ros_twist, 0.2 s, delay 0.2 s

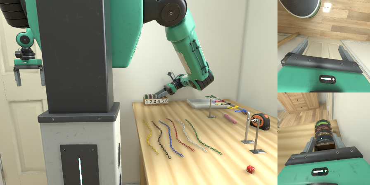R 629 -286 63, -11 88 -47, 99 13 0, 65. L 315 388 202, 0 0 -100, 0 100 0, 110. Base. Camera -571 -141 333, 98 -1 -20, -1 -100 -1

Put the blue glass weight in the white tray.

right_twist: {linear: {x: 0.000, y: 0.000, z: 0.109}, angular: {x: 0.00, y: 0.00, z: 0.00}}
right_gripper: {position: 0.056}
left_twist: {linear: {x: 0.000, y: 0.000, z: 0.000}, angular: {x: 0.00, y: 0.00, z: 0.00}}
left_gripper: {position: 0.110}
cmd_vel: {linear: {x: 0.000, y: 0.000}, angular: {z: 0.00}}
